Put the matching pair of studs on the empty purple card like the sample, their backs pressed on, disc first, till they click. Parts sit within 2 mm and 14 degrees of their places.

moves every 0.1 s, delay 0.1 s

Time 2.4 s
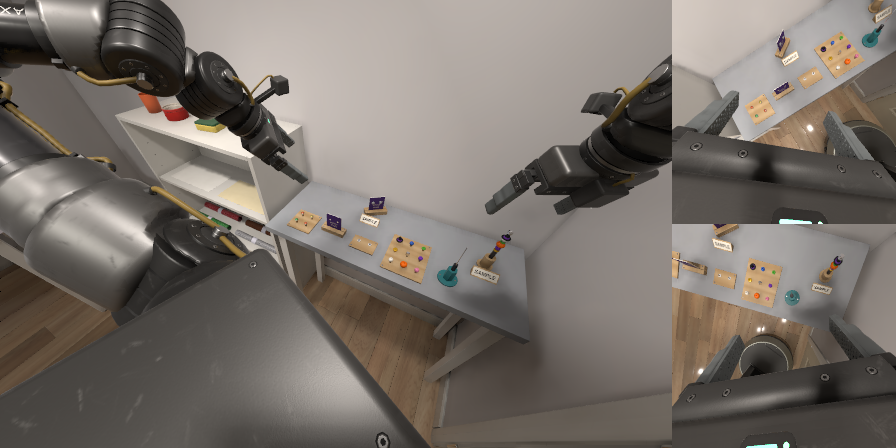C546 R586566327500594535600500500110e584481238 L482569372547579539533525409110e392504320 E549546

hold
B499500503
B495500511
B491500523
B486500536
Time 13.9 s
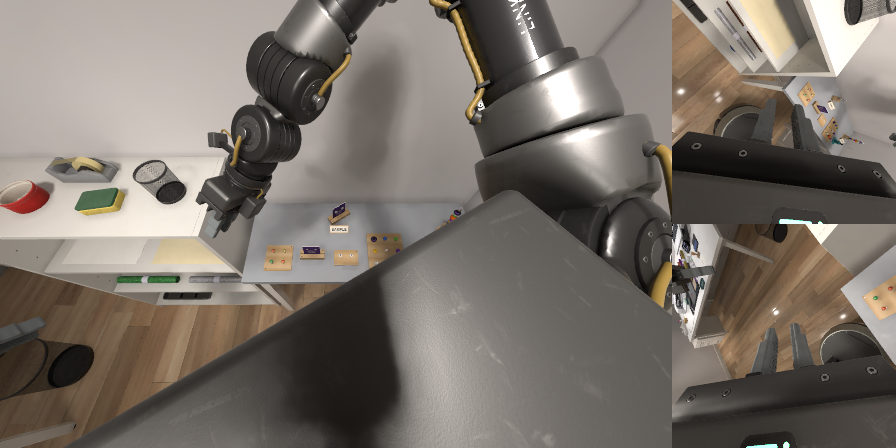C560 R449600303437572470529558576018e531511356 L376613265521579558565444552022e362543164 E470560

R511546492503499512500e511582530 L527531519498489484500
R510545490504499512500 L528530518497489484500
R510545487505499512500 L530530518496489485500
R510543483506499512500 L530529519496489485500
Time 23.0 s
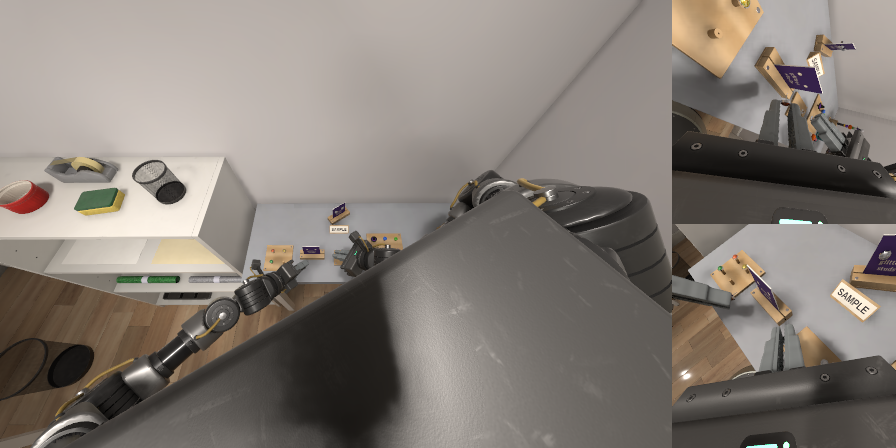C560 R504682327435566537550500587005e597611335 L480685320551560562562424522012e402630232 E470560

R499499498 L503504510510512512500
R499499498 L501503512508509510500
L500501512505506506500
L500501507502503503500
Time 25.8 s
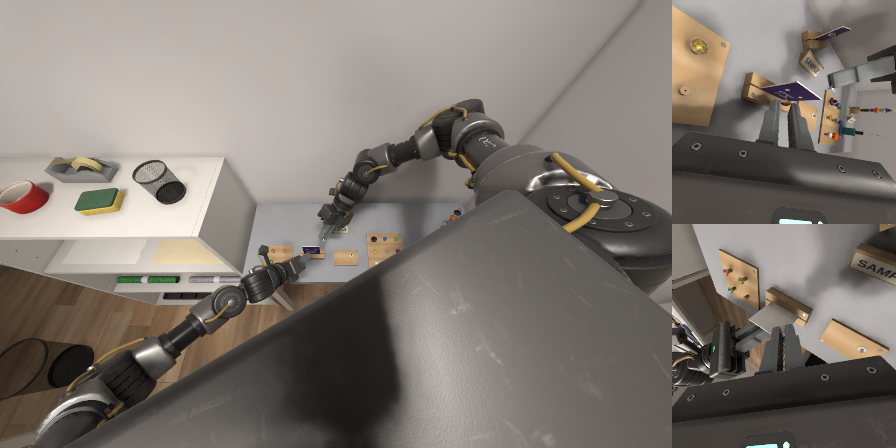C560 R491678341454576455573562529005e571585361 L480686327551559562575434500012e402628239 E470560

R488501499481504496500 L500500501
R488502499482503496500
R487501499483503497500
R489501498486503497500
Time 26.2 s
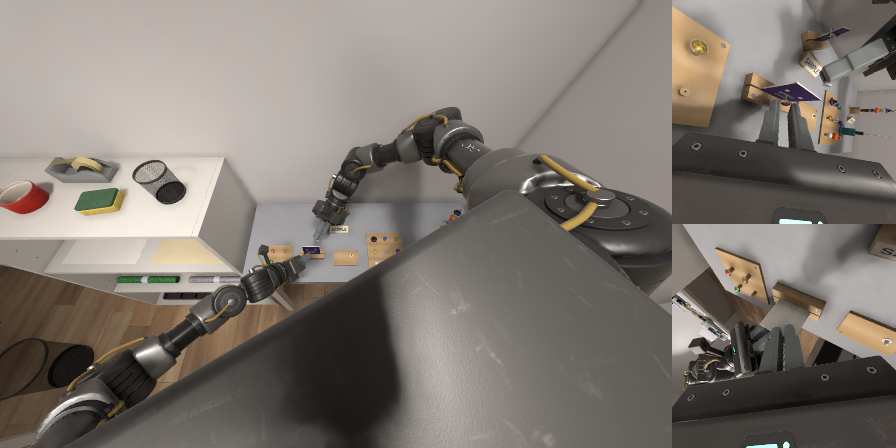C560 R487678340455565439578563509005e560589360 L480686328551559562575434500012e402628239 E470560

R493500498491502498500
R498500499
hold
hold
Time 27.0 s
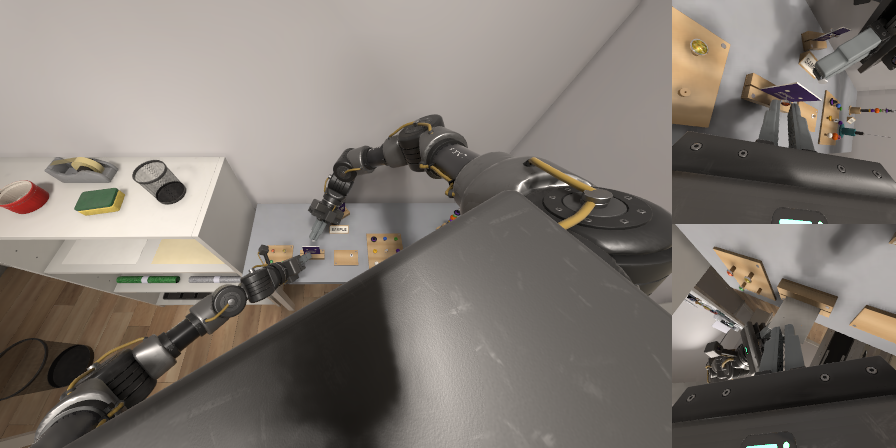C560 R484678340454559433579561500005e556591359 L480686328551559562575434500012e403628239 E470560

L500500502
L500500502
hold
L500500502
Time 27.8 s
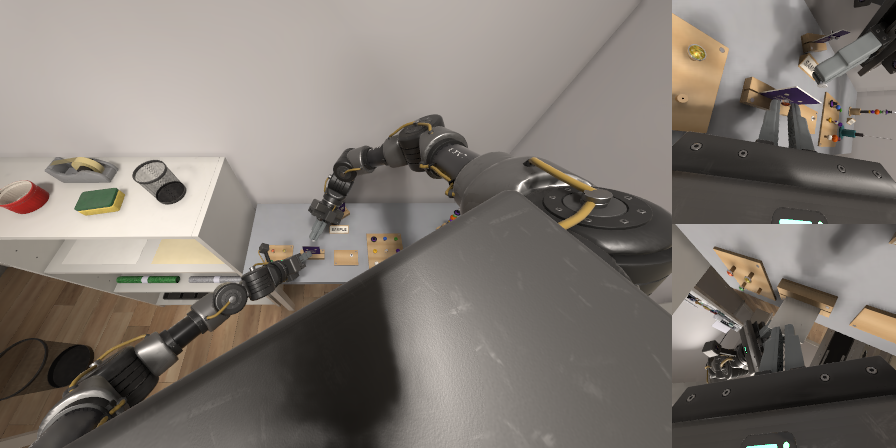C560 R484678340454559433579561500005e556591359 L480686329551559562575434500012e403628240 E470560

hold
R495505499 L500500501
R491511498 L500500502
R490514498 L500500503
R491512498
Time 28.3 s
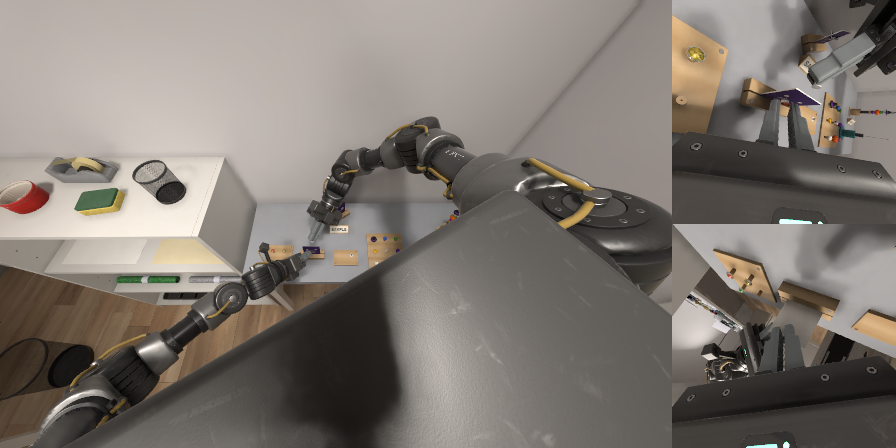C560 R482681340454559433579561500005e552594357 L480686330551559562575434500012e403628241 E470560

R492511498 L500499502
R493509498
R494507499 L500500502
R496505500
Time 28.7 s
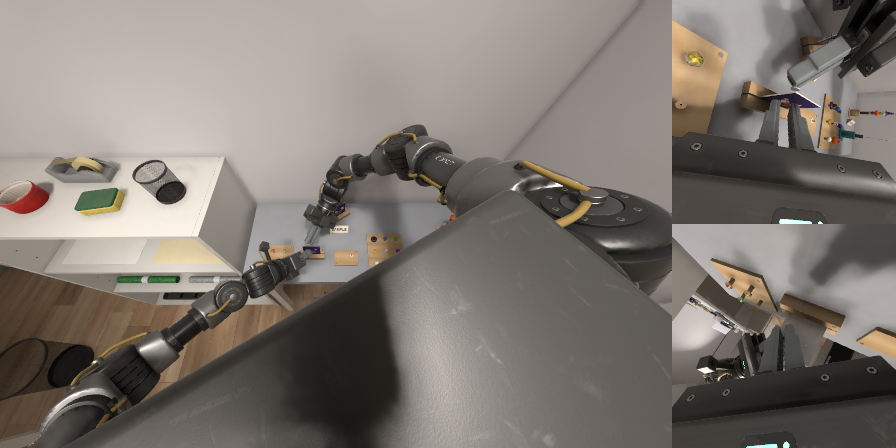C560 R479685339454559433579561500005e547596355 L480686331551559562575434500012e404628242 E470560

R498503500
R499501500
hold
hold
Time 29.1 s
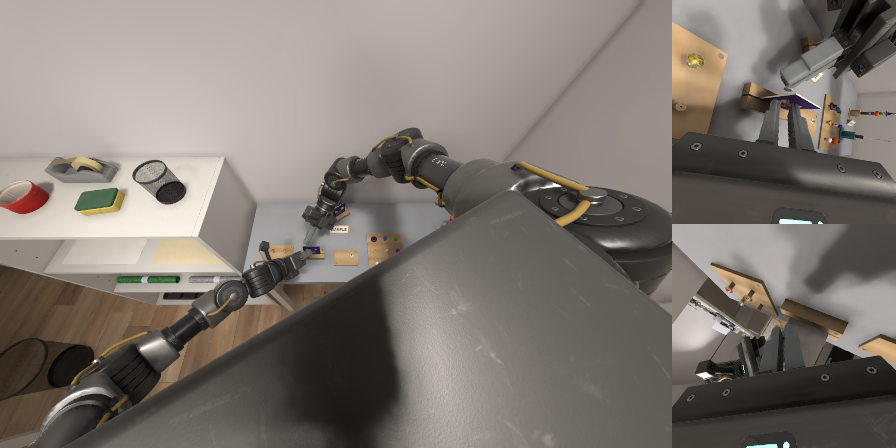C560 R478687339454559433579561500005e546597355 L480686331551559562575434500012e404628242 E470560

R500500499
R500500498
R500500497
R500500496
R500500496
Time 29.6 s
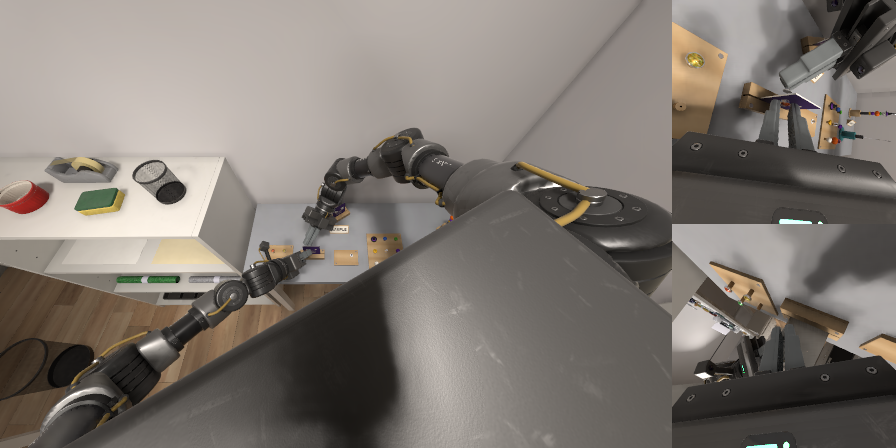C560 R478687338454559433579561500005e547597355 L480686331551559562575434500012e404628242 E470560

R500500496
R500500496
R500500497
R500500497
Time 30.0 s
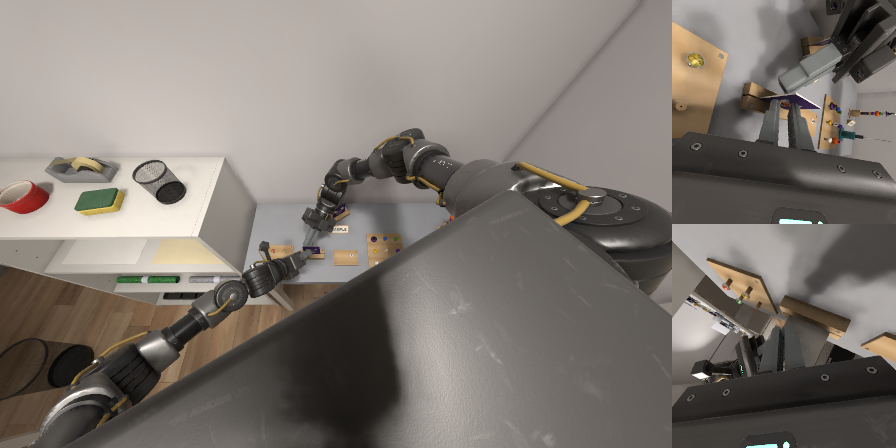C560 R478687337454559433579561500005e548597355 L480686331551559562575434500012e404628242 E470560

R500500497
hold
hold
hold
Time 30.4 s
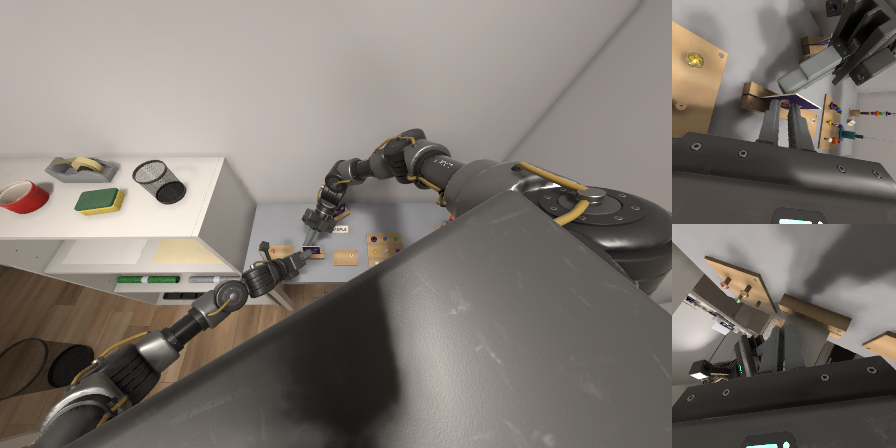C560 R478687336454559434579561500005e548597355 L480686331551559562575434500012e404628242 E470560

R500500498 L500499502
R500500497
L500499504
R500500496
R499500495 L500499506
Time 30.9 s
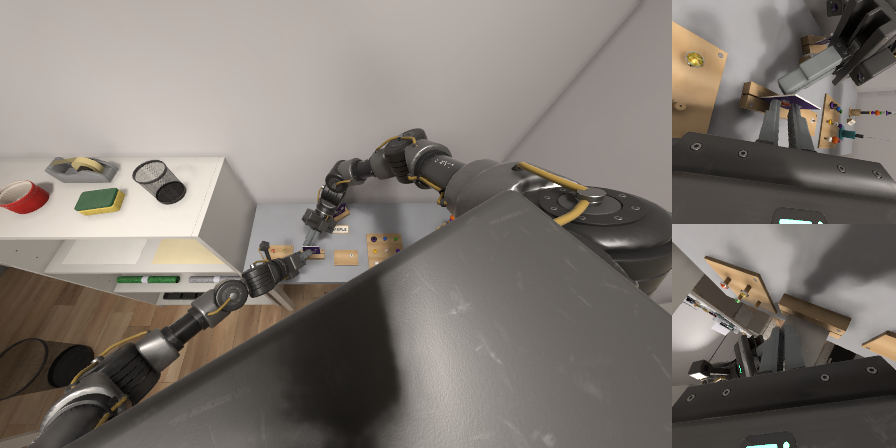C560 R478687336454560434579561500005e549597355 L480686331552559562575434500012e404628242 E470560

R499500494
L500499506
hold
hold
R499500495 L500500504
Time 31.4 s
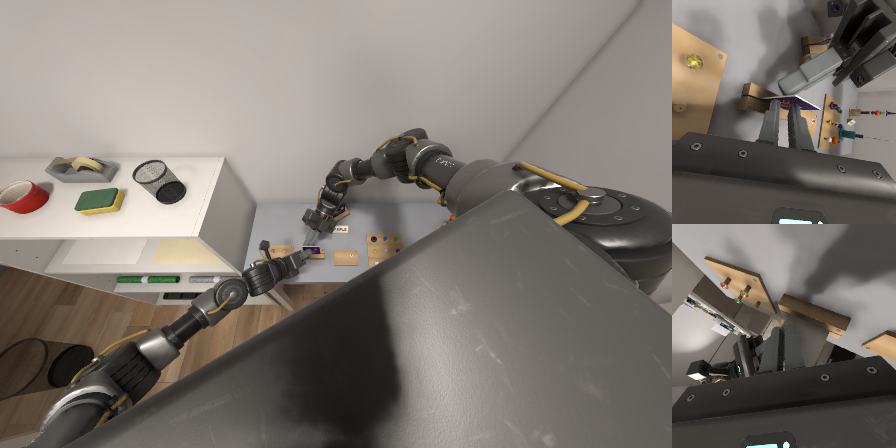C560 R478687336454560434579561500005e549597355 L480686331552560561575434500012e404628243 E470560

R499500496 L500500502
R499500497 L500500501
R499500498 L500499501
R499500499 L500499500
R500500500
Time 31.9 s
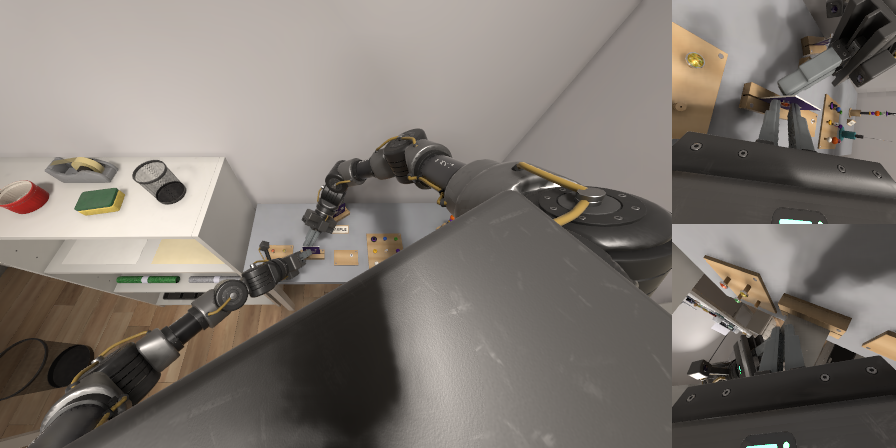C560 R478687336454559433579561500005e549597355 L480686331551559562575434500012e404628242 E470560

L501500499
R500501501
hold
hold
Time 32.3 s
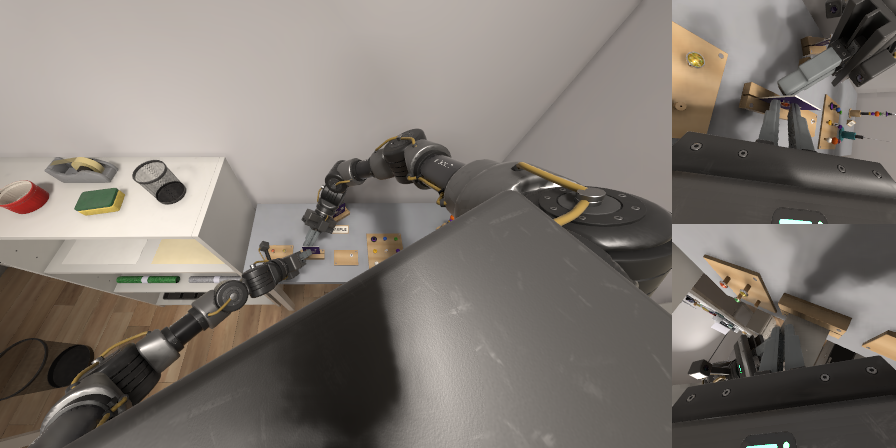C560 R478687336455559433579561500005e548597355 L480686331551559562575434501012e404628242 E470560

hold
R500500501500500500514 L500499498500500500510
hold
L500500499
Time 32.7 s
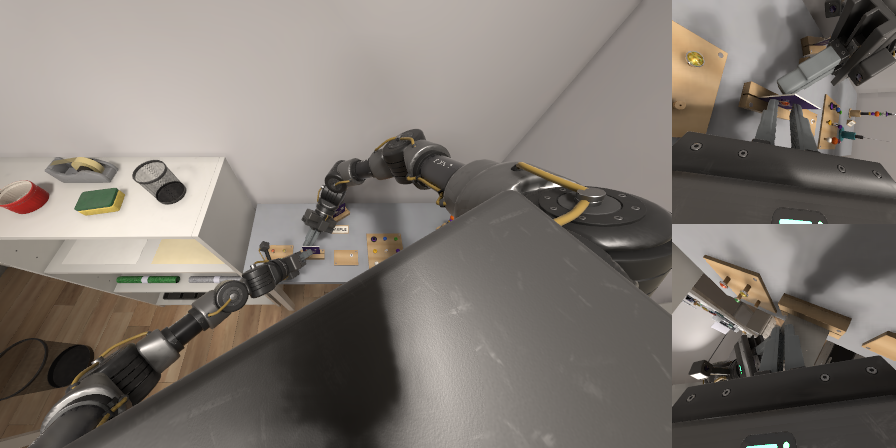C560 R478687336455559433579561500005e548597355 L480686330551559562575434501022e404628241 E470560

hold
hold
hold
hold
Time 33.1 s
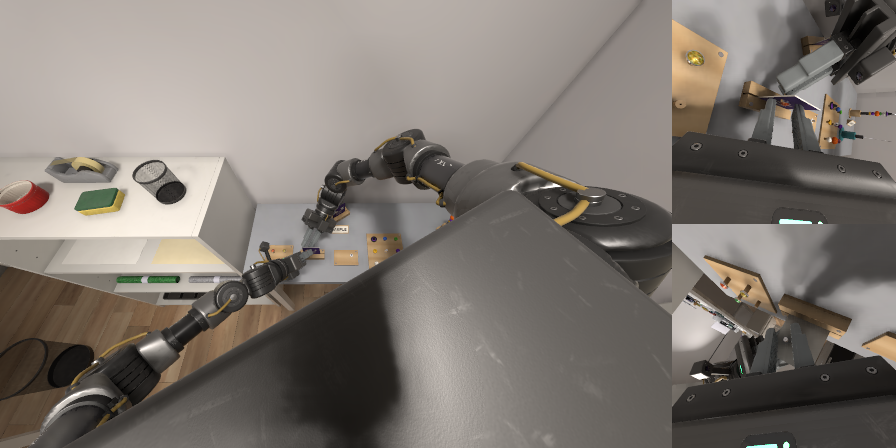C560 R478687336455559433579561500019e548597355 L480686330551559562575434501022e404628241 E470560

hold
R503496504 L498498493499499499500
R507491508501500501500 L497496485498497497500
R511488511506499502500 L496495482494493493500
R514487510512498502500 L497495484491490489500
R516488509515497503500e531478512 L494495489490488488500
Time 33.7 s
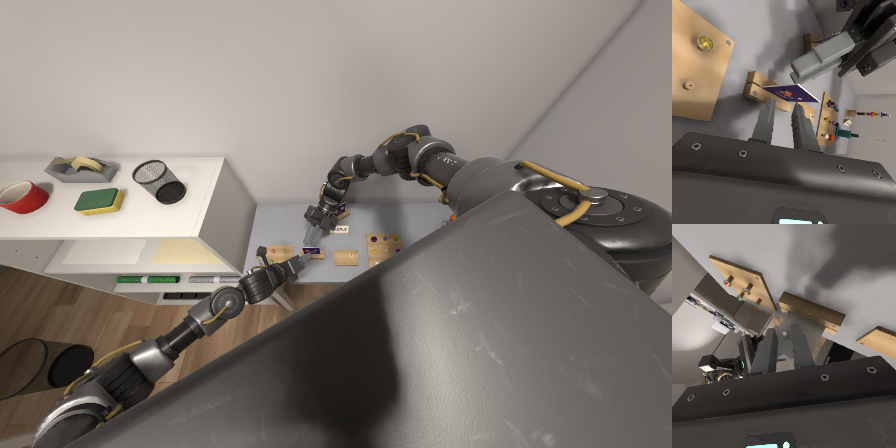C560 R481683339454562436578562504019e555593358 L479685325551559562570430509022e401629235 E470560

R518490506516497503500 L492496493489488488500
R518493504516497503500 L490497497489488488500
R517494502515497503500 L489497501489488488500
R517495501515497503500 L489498503489488487500
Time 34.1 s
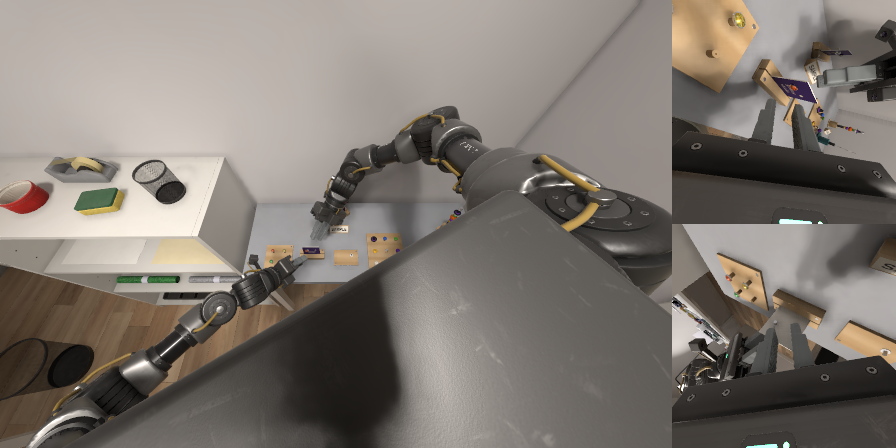C560 R488679342454573449575563522019e567585361 L476683323551560562554422532022e400630231 E470560

R516495500515497503500 L490498505490488488500
R516495500516497503500 L490499505490488488500
R516496499516497503500 L491498506489488488500e499498502
R516497498515497503500 L490498506489488488500
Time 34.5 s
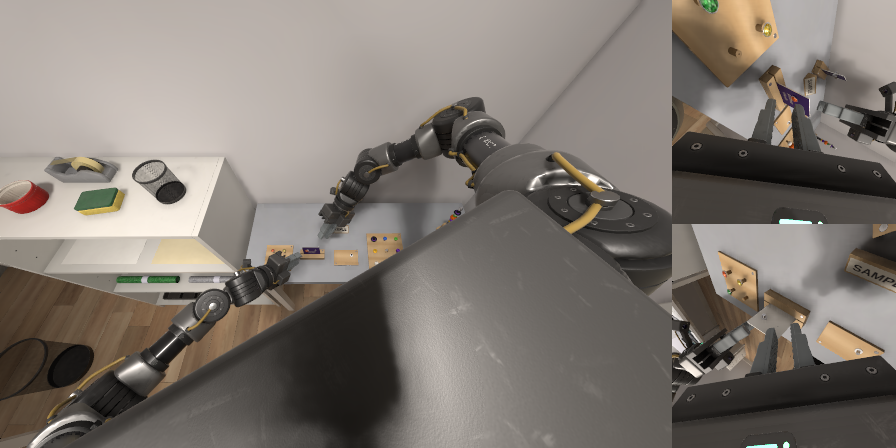C560 R495677342452581465571559539019e578581361 L471682325551560562533421551022e400630231 E470560

R515499497515497503500 L490498506489488488500
R515499496516497503500 L490499506489487488500
R515500496516497503500 L491499506490488488500
R515500495515497504500 L491499506490488488500
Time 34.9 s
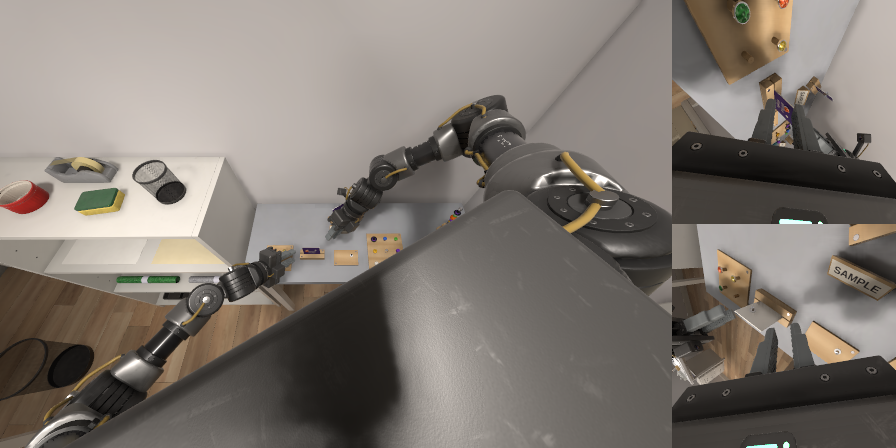C560 R501677340450585481567551554019e587581358 L467682327550561561509426567022e400630231 E470560

R514501494515497504500 L490498506489488488500
R514502493516497503500 L490498506489488488500
R514503493516497503500 L490499506489488488500
R514502492516497503500 L490499505489488488500
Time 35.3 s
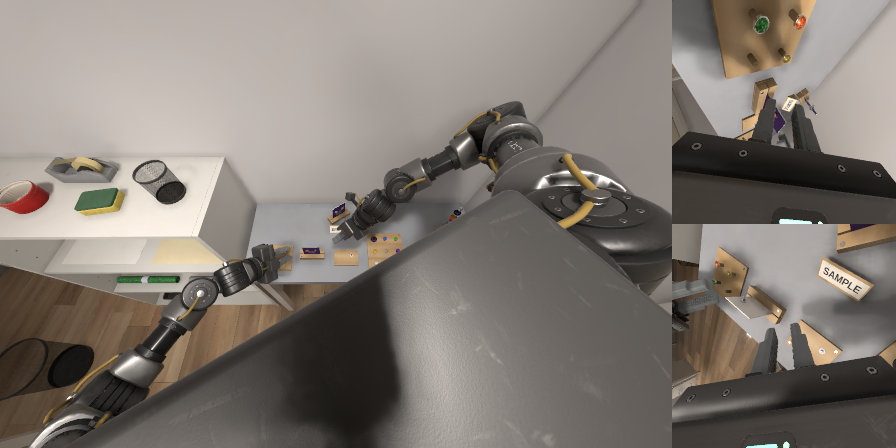C560 R507678338446584498562541567019e596583354 L463681330551562560484438577022e401630232 E470560

R514502492516497504500 L489499506489488488500
R514502491515497504500e519512484 L489499506490488488500
R515503491515497503500 L489499506490487488500
R515503492516497503500 L489499506489488488500
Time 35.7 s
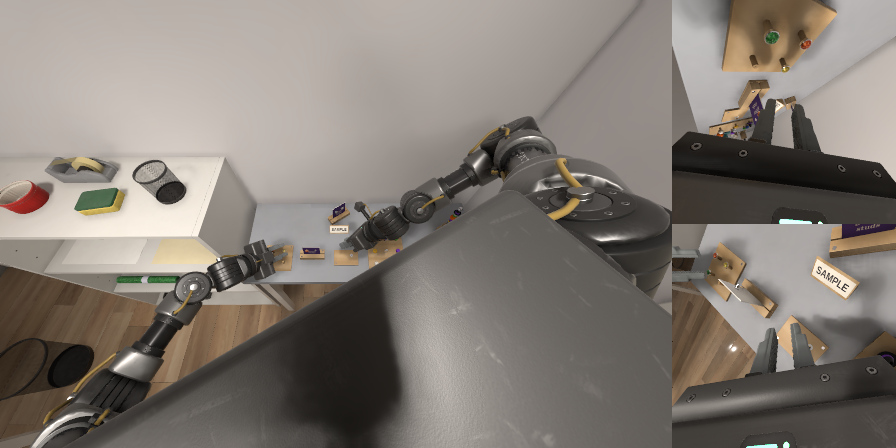C560 R513678335442580513557528578019e604588348 L459681332551562560461455580022e401630232 E470560

R515505492516497503500 L488499507489488488500
R515507492516497504500 L487499507489488488500
R515510493516497504500 L488501506489488488500
R514513495516497503500 L486503506490488488500
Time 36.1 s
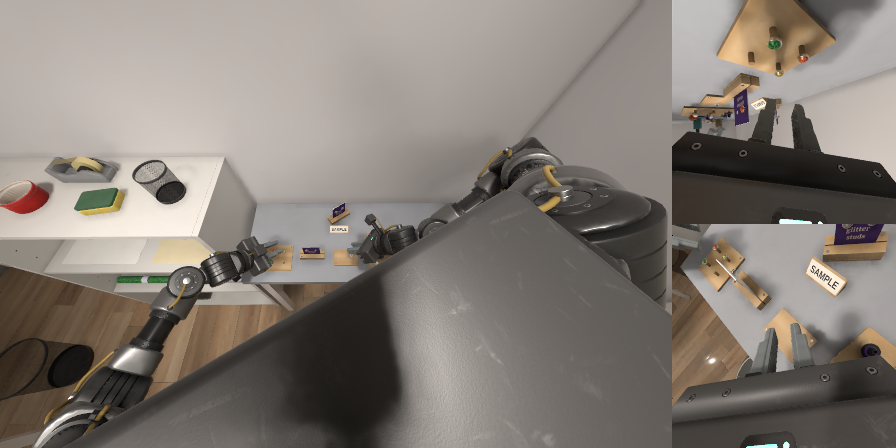C560 R519681331438573528552512584019e610597338 L454681335551562559441476577022e402630234 E470560

R511514497514498503500 L487505505490488488500
R507513498509499502500 L487508503491489490500
R504511499 L489509502493492492500
R502507500 L493507501496496495500
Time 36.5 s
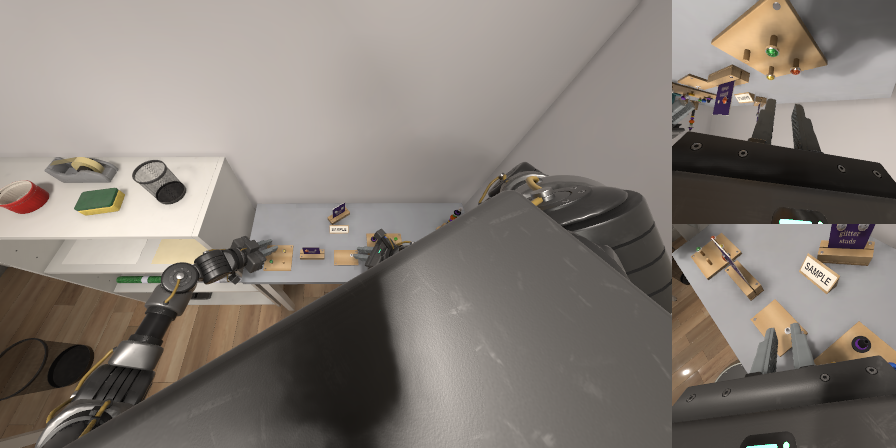C560 R523686330435566537550500587019e610603332 L449683337552562559427496568022e403630235 E470560

L497503501
hold
hold
hold
R495505503 L500505499
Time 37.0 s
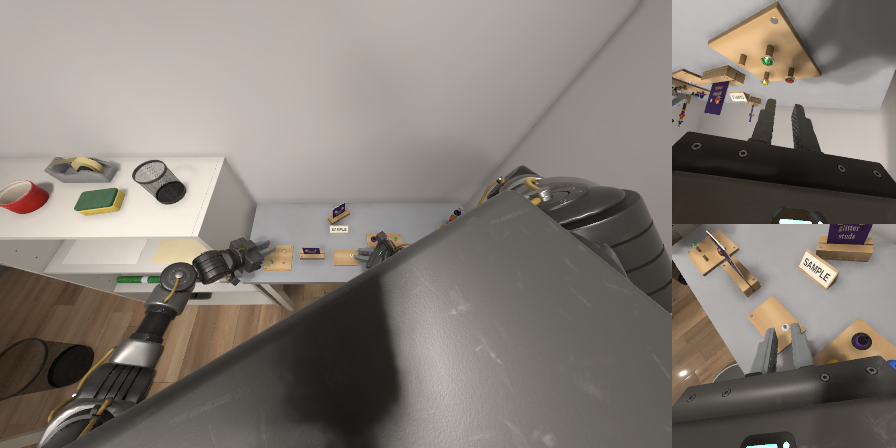C560 R524688330435566537550500587019e610604332 L448684337552562558426500567022e403630236 E470560

R491510505 L500511499
R489512506 L500513500
R490511505 L499511500
R492509504 L500509500
